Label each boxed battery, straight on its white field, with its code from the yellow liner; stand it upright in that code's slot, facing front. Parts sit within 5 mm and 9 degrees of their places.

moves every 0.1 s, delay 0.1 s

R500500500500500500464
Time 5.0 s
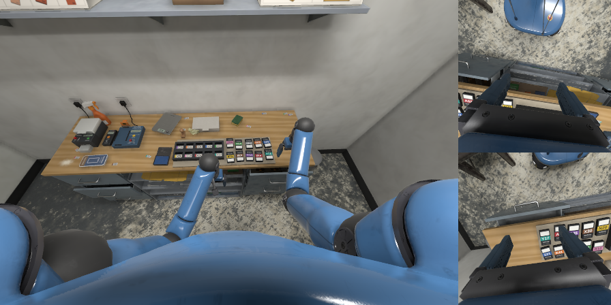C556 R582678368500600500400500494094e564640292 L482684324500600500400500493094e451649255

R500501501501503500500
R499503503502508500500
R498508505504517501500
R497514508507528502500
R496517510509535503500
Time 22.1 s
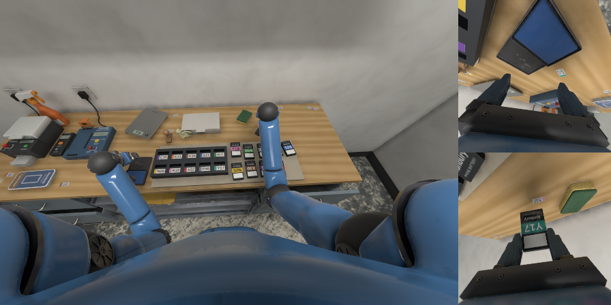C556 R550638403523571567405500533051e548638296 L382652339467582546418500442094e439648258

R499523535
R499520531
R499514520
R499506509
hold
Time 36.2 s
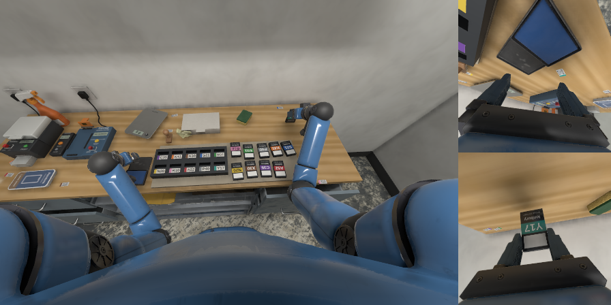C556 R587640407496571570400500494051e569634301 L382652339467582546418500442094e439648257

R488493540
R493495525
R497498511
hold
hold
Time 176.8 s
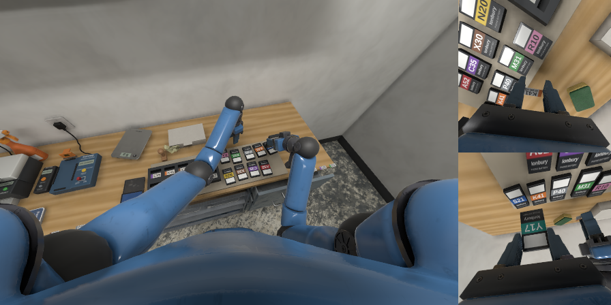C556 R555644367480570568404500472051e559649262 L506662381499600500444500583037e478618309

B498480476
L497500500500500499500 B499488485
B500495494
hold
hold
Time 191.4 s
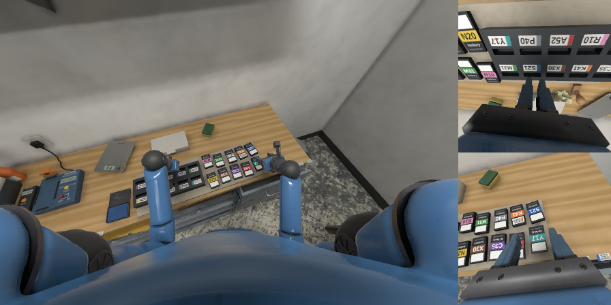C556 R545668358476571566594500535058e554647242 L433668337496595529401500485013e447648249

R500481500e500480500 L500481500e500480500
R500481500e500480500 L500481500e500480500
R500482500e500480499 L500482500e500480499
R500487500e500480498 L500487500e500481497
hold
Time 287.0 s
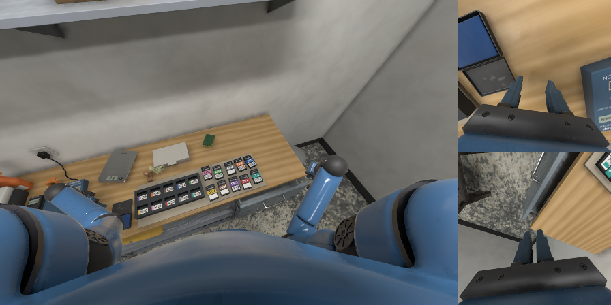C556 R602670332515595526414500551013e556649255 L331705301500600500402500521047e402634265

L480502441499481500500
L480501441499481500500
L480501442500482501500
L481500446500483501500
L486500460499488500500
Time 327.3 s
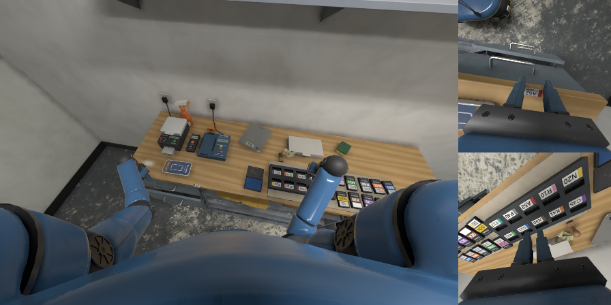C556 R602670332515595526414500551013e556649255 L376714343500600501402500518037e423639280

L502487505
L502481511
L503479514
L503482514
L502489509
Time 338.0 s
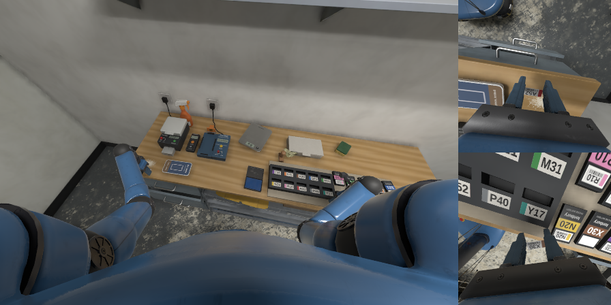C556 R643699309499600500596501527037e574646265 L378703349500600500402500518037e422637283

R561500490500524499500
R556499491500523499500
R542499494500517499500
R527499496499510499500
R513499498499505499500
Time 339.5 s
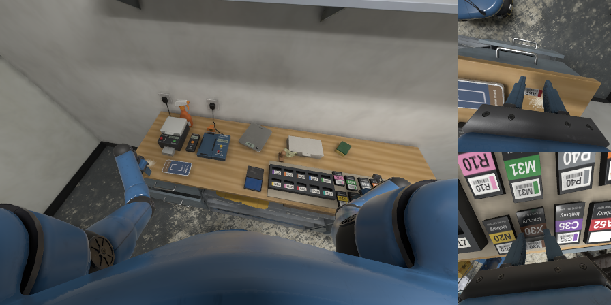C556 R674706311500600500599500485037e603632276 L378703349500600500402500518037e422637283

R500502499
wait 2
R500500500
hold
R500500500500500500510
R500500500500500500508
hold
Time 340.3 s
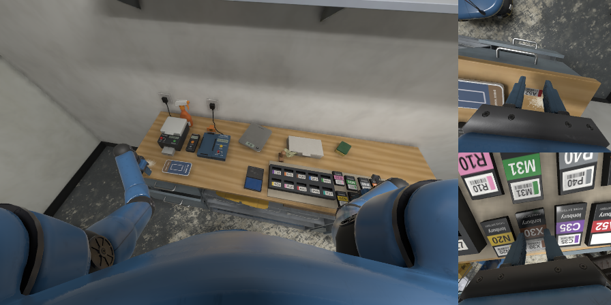C556 R674707311500600501599500485037e604631276 L378703349500600500402500518037e422637283

hold
hold
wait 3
R500498500
R500496499500500500468
R499496494
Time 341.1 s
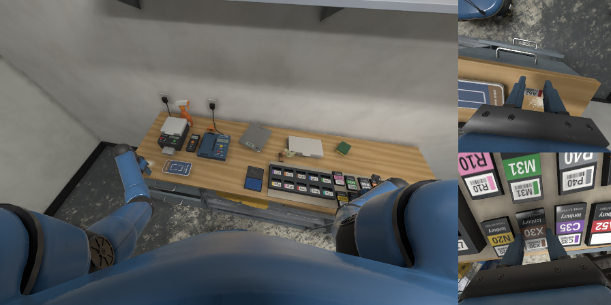C556 R674706311500600500599500485045e604631276 L378703349500600500402500518037e422637283

R498497490
R498499489
R499499492
R499500496
hold
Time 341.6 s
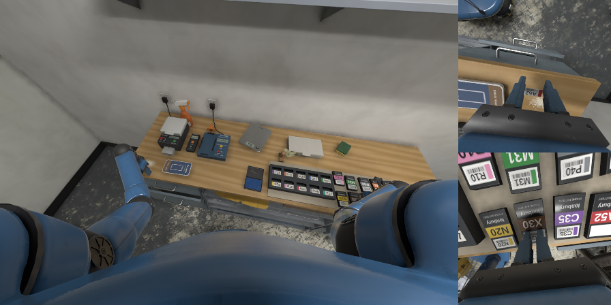C556 R674705307500600501599500485013e602633274 L378703350500600500402500518037e423637283

hold
hold
R500501500
R500503499
R500505499
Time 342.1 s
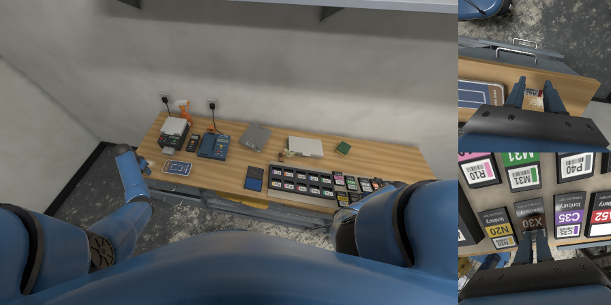C556 R674706307500600500599500485013e602634274 L378703349500600500402500518037e422637283

R501505500
R501503500
R500504500
hold
hold
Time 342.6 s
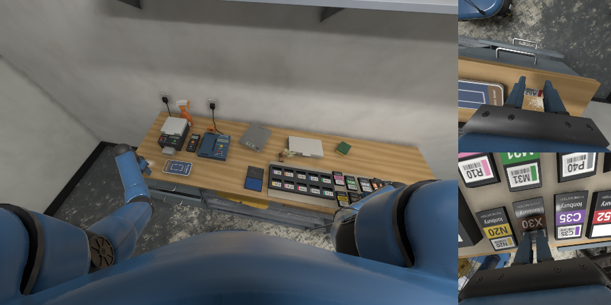C556 R674707307500600500599500485013e603633274 L378703350500600501402500518037e423637283

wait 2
R500502500
R500499500
R500493500
R500487500
R500483500
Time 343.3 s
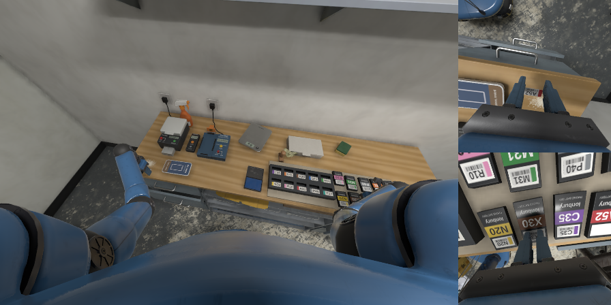C556 R673705306500600500599500485013e601634273 L378703349500600500402500518037e422637283

R500483500
R500489500
hold
hold
hold
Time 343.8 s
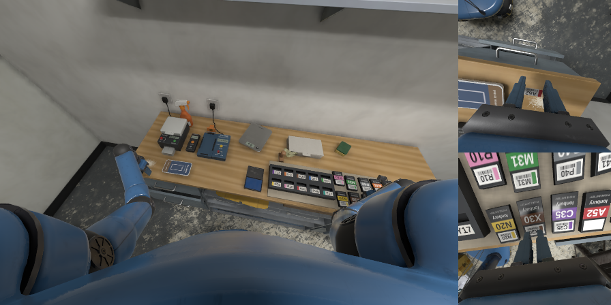C556 R674699307500600500599500485013e601634273 L378703349500600500402500518037e423637283

R500493500 L509499499500504500500
R500485500 L519498498500510500500
R500475499 L535496498500517500500
R500468499 L549494497500524500500
R501473500 L558494496500528500500
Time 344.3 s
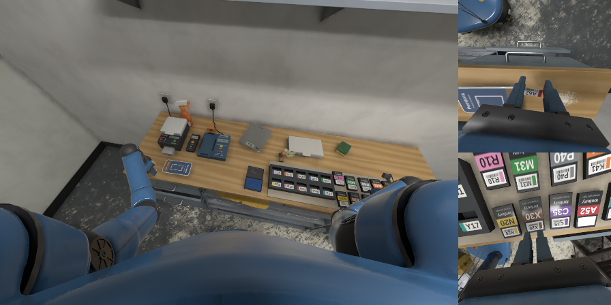C556 R674691306500600501599500485013e601634273 L390702349500600501407500537037e428640280

R501483500 L561494496500529500500
R500491500 L562494497499529500500
L562494497499530499500
L562493496500530499500
L562493496500530499500
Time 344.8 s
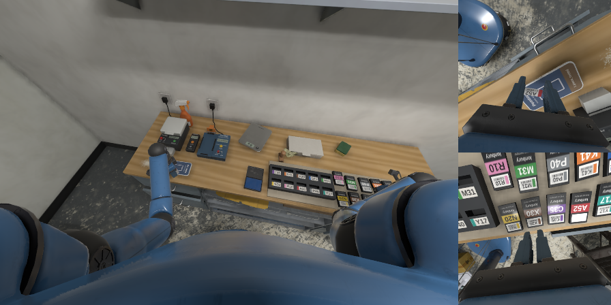C556 R674684306500600500599500485013e601634273 L424698347499600500442500581037e441646270

L562494497500530499500
L562494497500530499500
L562494497500529500500
L562493497499529500500
L562493497499530499500
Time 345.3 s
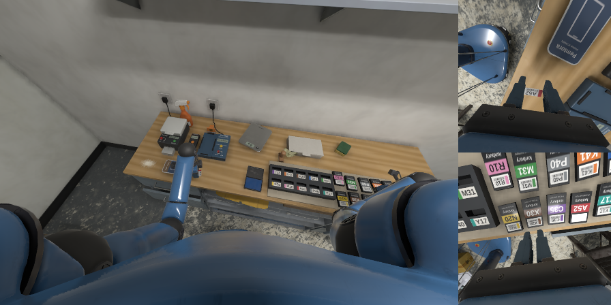C556 R674684307500600500599500485013e601634274 L455695346499600501489499599037e449647266

L562494497500530499500
L562494497500530499500
L562493497500530499500
L562493497500529499500
L562493497500529499500
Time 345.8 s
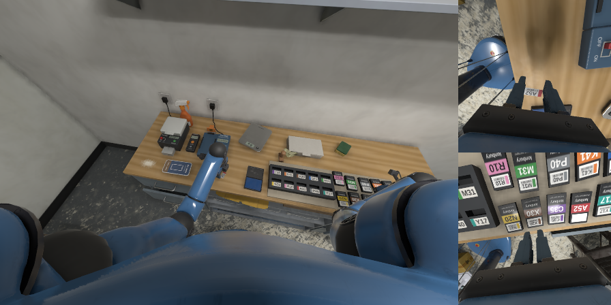C556 R674684307500600500599500485013e601634274 L492691344499600500550500586037e458645271

L560493497500529500500
L555494497500526500500
L540495498500519499500
L524496499500512499500
L511498500
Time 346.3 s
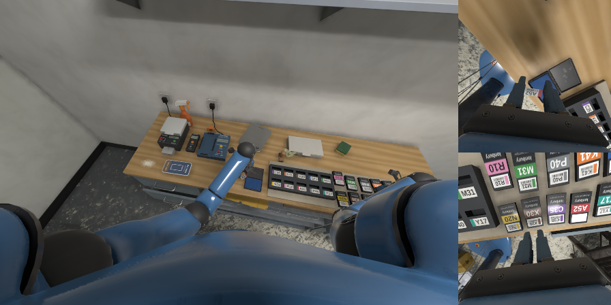C556 R673685306500600500599500485013e601634273 L519688342499600500583500555037e471640278

hold
hold
L499500500500500500500
L500500500
B500495495
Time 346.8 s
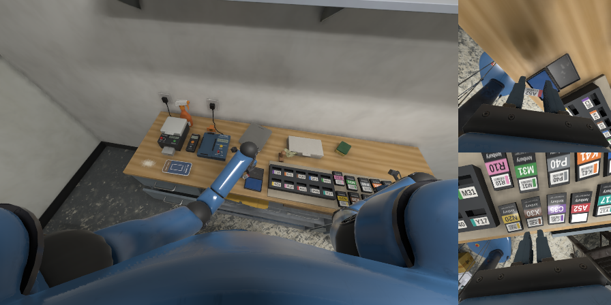C556 R674684307500600500599500485013e601634273 L522688342500600500585500553037e473639279

B499487485
B498478474
B497471466
B497464458
B496459452
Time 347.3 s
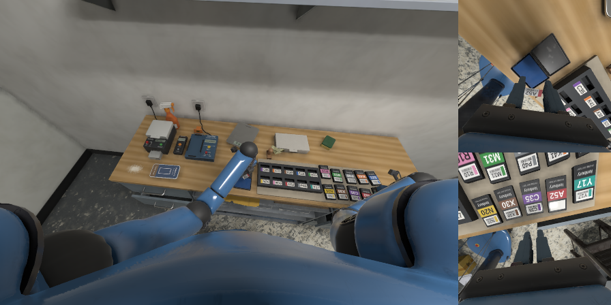C556 R674684306500600500599500485013e599634275 L522688342500600500585500553037e472639279

B495456449
B495456449
B495458450
B496461452
B496465457
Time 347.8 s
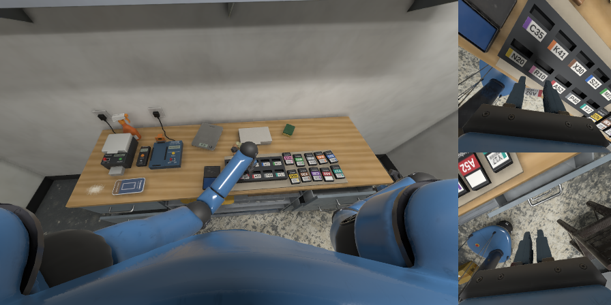C556 R673685306500600500599500485013e597634275 L521688342499600500585500553037e470639279

B497471465
B498478475
B499487485
B501495493
B505495491
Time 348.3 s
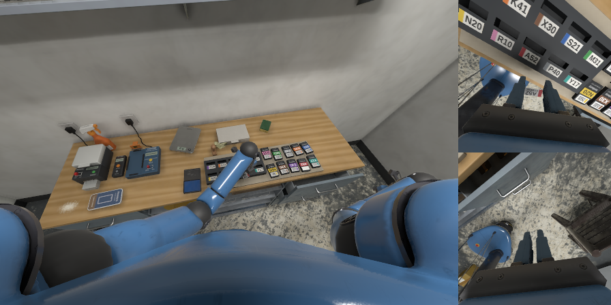C556 R673685307499600501599501485013e599634274 L521688343499600500585501553037e471639279

B512486480
B519475467
B525466456
B529460447
B531456442
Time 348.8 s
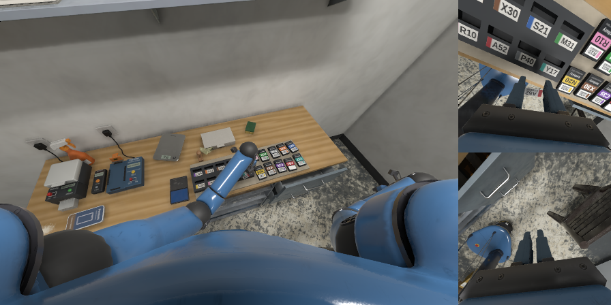C556 R675683307501600501599499485013e603634274 L523688343501600500585499553037e476639280

B532455440
B531457442
B528462447
B524468455
B519475465
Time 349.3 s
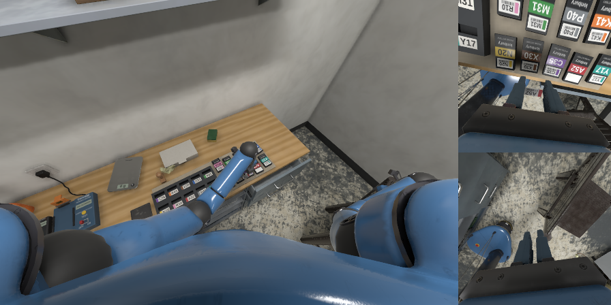C556 R673685306500600500599500485013e598634273 L521688342499600500585500553037e471639277

B512483477
B505493489
hold
hold
hold
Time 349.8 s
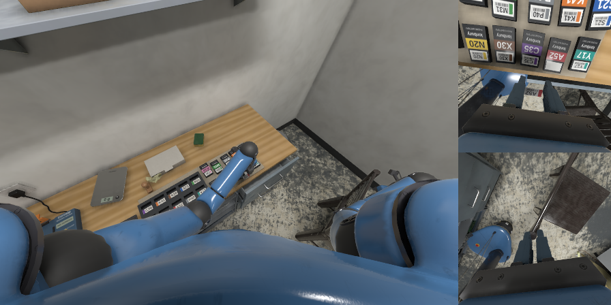C556 R673685306500600500599500485013e601634273 L521688342499600500585500553037e473639279

hold
hold
hold
hold
hold
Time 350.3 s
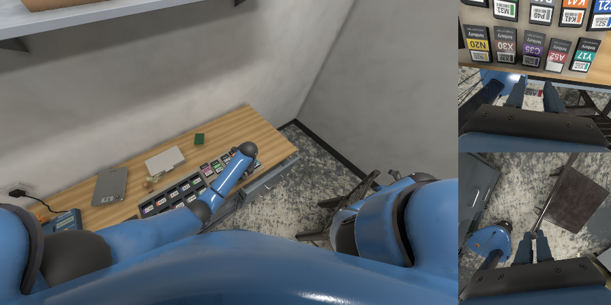C556 R673685306500600500599500485013e600634273 L521688342499600500585500553037e472639279

hold
L503504504
L508511510
L515518518
L518523523500499499500
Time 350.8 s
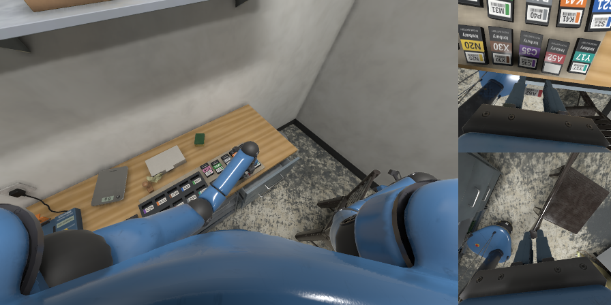C556 R674684307500600501599500485013e602634274 L523690345500600500585500553037e475637282

L515519520
L510512513
L505505506
hold
hold
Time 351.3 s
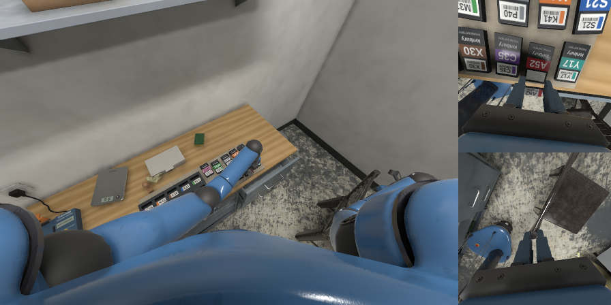C556 R674684306500600500599500485013e601634273 L530699353500600500584500554037e481630290

hold
L498503503
L496507506
L495511510
L494514512500501500500
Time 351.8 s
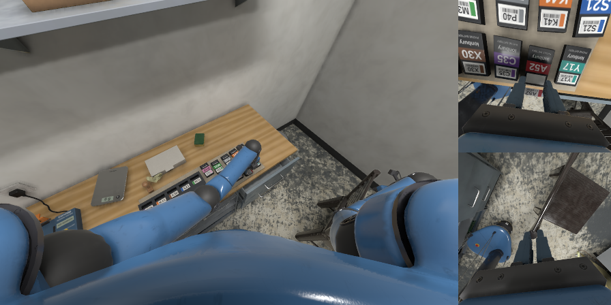C556 R674684307500600500599500485013e601634273 L529701354500600500584500554037e481629291

L495512509
L498509503
L500505500
L500502500
hold
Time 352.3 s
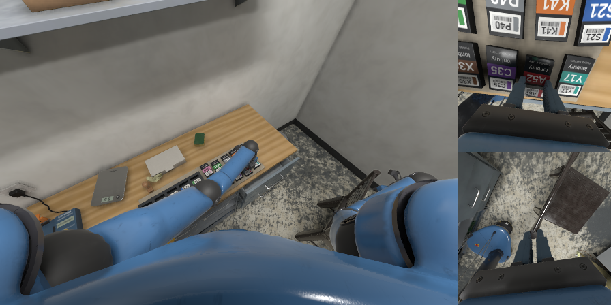C556 R674684306500600500599500485013e601634273 L527706358500600500585500553037e482626295

hold
hold
L500500499500500500510
L500500499500500500508
hold
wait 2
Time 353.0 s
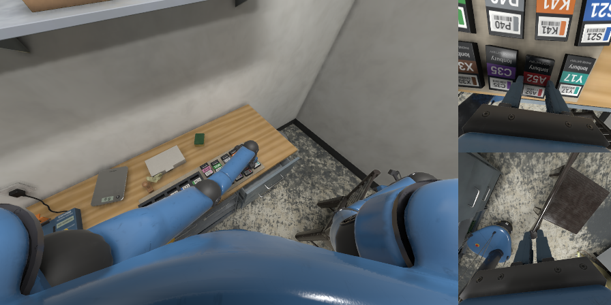C556 R674684307500600500599500485013e601634273 L527707358500600500585500553045e482626295

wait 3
L500497500
L500495499500500500468
L502496495
L505498491
L505499490
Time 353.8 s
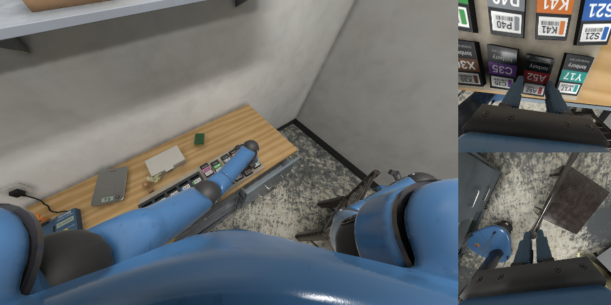C556 R674684306500600500599500485013e601634273 L527705357500600500585500553045e482627294

L503500492
hold
L501500499
hold
hold
